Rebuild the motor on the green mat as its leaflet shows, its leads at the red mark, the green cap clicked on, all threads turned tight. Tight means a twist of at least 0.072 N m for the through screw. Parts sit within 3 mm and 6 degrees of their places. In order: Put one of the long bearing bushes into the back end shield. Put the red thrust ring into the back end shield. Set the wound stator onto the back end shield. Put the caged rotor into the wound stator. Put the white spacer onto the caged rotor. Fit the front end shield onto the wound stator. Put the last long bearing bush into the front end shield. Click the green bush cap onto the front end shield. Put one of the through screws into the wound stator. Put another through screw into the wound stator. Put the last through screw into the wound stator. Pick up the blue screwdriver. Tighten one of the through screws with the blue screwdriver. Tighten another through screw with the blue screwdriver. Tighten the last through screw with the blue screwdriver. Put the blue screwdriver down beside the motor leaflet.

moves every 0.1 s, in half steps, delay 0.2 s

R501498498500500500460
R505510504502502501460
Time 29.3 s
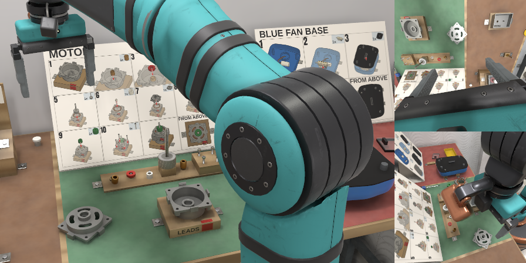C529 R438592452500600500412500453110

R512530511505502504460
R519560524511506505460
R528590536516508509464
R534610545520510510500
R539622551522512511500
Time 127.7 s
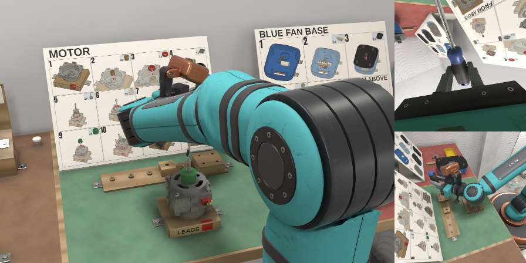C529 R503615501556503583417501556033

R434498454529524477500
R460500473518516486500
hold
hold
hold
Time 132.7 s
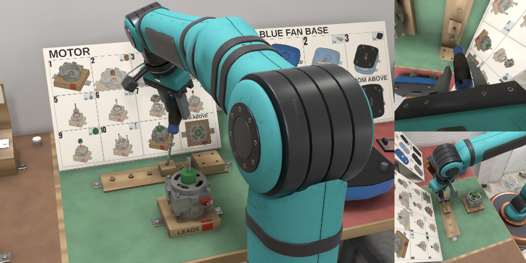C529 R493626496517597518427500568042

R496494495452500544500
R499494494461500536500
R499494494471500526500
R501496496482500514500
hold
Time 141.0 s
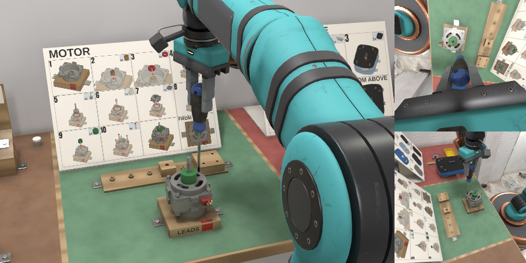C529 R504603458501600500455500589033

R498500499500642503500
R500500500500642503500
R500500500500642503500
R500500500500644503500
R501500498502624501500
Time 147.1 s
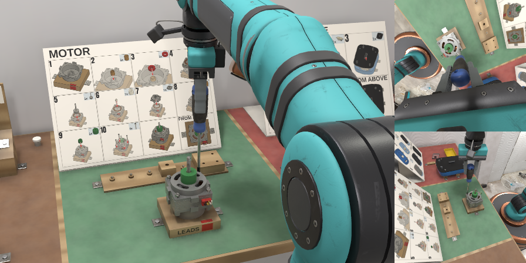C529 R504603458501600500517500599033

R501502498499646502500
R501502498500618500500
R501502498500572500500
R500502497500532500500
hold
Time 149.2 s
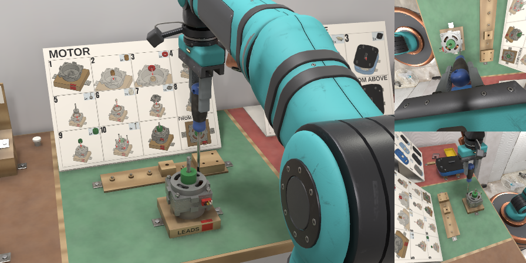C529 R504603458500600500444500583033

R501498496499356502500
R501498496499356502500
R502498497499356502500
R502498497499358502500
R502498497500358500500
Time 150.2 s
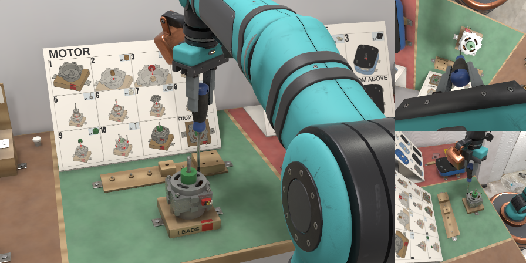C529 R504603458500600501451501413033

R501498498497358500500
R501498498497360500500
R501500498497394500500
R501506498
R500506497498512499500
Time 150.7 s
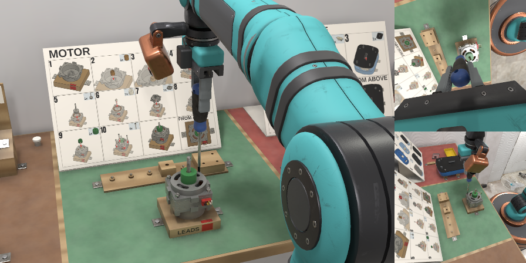C529 R505603458500600500548500412033

R501506496498574499500
R501504496498618499500
R501502496498638499500
R501502496498644499500
R499502494498646499500
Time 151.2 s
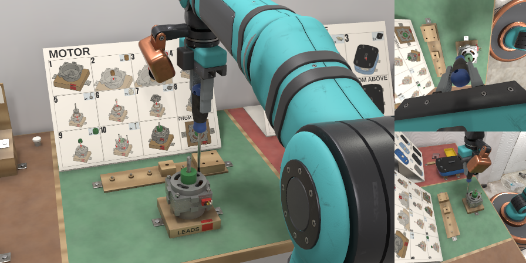C529 R505603458500600500524500403033

R499502494498646499500
R499502494498646499500
R499502494498646499500
R499502494497646500500
R499502494497644500500
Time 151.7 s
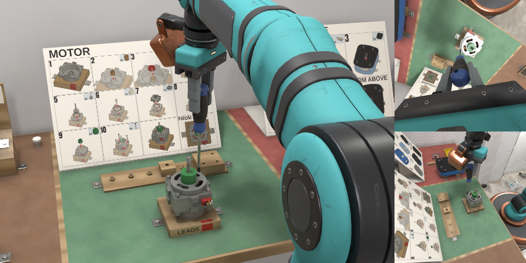C529 R504603458500600501430501428033

R498502496497644500500
R498502496497644500500
R497502498497646500500
R498502496497646500500
R498502499497646500500
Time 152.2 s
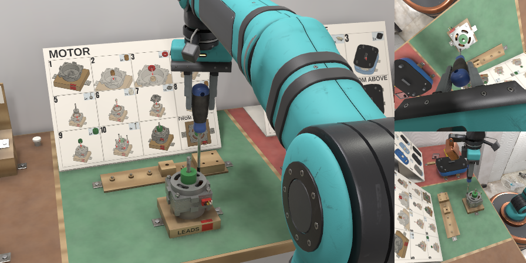C529 R504603458500600501402500521033

R498502499497646500500
R498502499497644500500
R500502497499644502500
R500502497499644502500
R500502497499646502500
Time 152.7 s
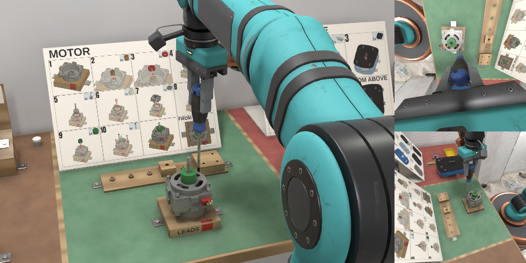C529 R504603458501600500467500594033

R500502500497646500500
R500502500497646500500
R501502498499644502500
R501502498500616500500
R501502496500574500500
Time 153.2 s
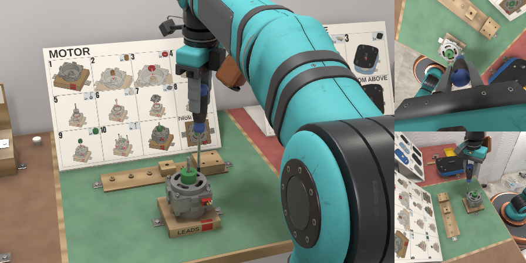C529 R504603459501600500563500578033

hold
hold
hold
hold
R501498498
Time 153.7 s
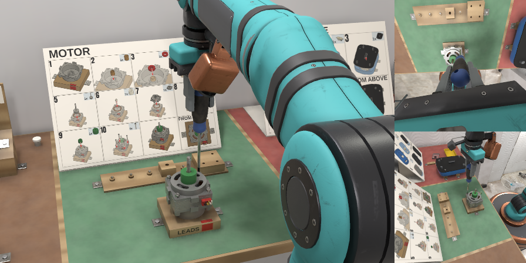C529 R504603458501600500589499545033

R501494498499494502500
R500494497499456502500
R500494497499412502500
R498494496500376500500
R498496496500360500500
R498496496500358500500
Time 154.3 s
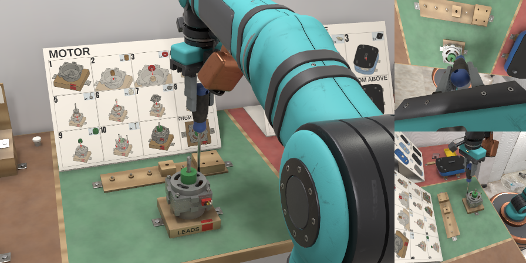C529 R504603458500600500566500575033

R500498497500356500500
R501498496500358500500
R501498496500356500500
R501498496500358500500
R501498496499356502500
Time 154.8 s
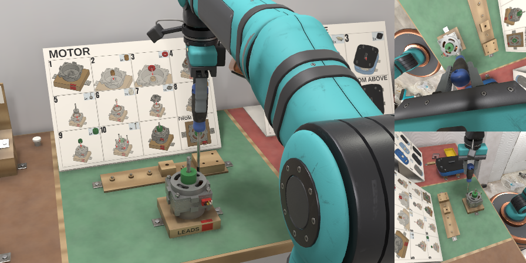C529 R504603458500600500471500596033

R501498496499358502500
R501498496499356502500
R501498496500358500500
R502498497500356500500
R502498497499356502500
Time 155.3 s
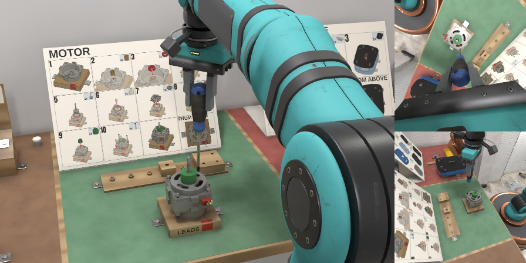C529 R504603458500600500403500526033

R502498497497356500500
R502498497497358500500
R502498497498358499500
R502498497498358499500
R502498497498356499500
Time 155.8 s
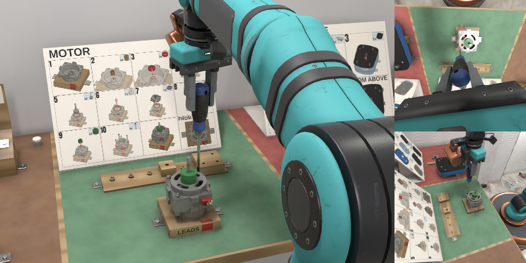C529 R504603458500600500427500431033

R501498498497356500500
R501498498497356500500
R503498500497358500500
R501498498499360502500
R501502498499394502500
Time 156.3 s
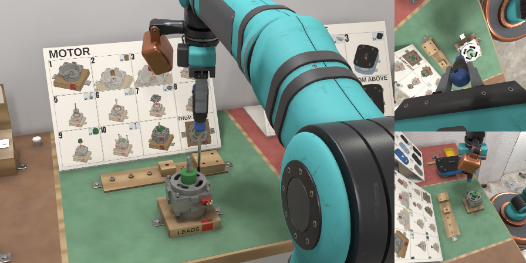C529 R505603458500600500520500402033

R501506498498440499500
R500506497498514499500
R500504497498576499500
R501504496498620499500
R501502496498638499500
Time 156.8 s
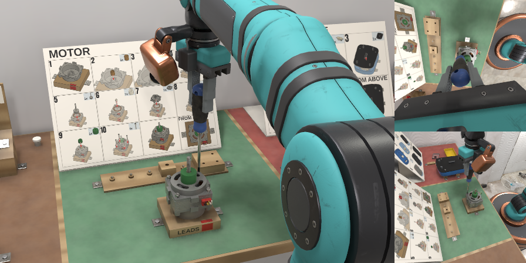C529 R505603458500600500550500413033

R501502496498644499500
R501502496498644499500
R499502494498644499500
R499502494498644499500
R499502494498646499500
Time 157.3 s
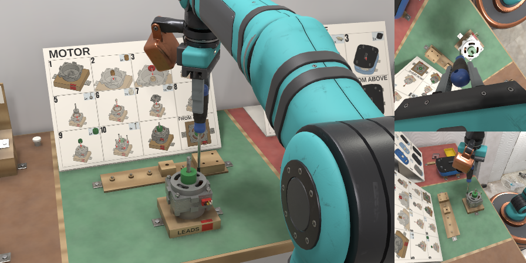C529 R504603458500600500455500411033

R499502494497646500500
R498502496497646500500
R498502496497646500500
R498502496497644500500
R498502496497644500500
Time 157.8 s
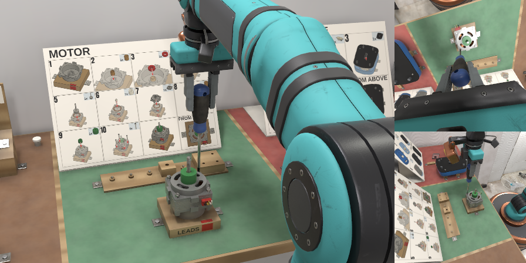C529 R504603458500600501400500491033

R498502496497644500500
R497502498497646500500
R498502499497646500500
R498502499497646500500
R500502497499646502500
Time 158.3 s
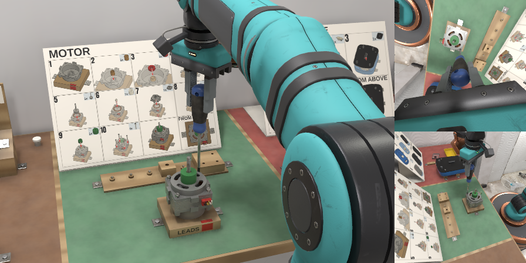C529 R504604458501600501440500580033

R500502497499646502500
R500502497499646502500
R500502500497644500500
R500502500497644500500
R501502498499644502500
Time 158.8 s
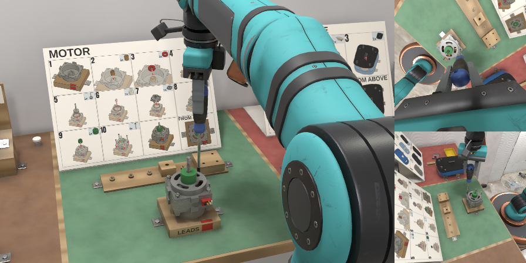C529 R504604458500600501537499593033

R502502497499618502500
R502502497499574502500
hold
R500502497
hold
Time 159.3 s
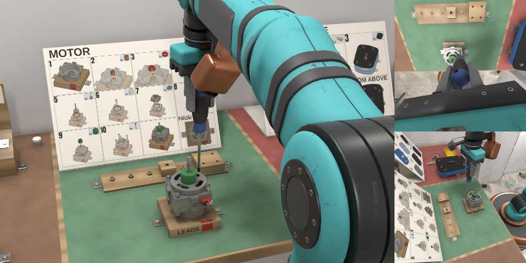C529 R504604459500600500589500546033

hold
R500498497
R500494497498494499500
R500494497498456499500
R498494496500412500500
R498494496499376502500
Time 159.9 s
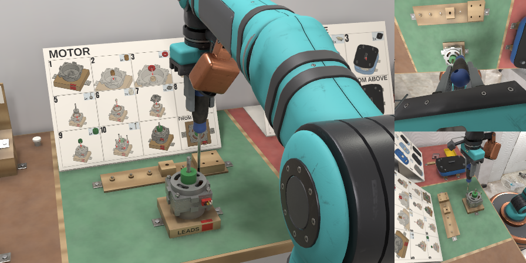C529 R504604459500600500588500547033

R498496496499362502500
R500496497499358502500
R501498496500358500500
R501498496500358500500
R501498496500358500500
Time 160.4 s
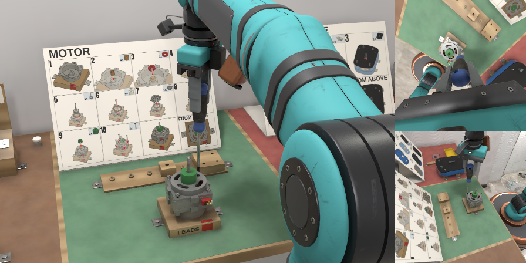C529 R504603458500600499521501598033

R501498496500356500500
R501498496500356500500
R501498496500356500500
R501498496500358500500
R502498497499358502500
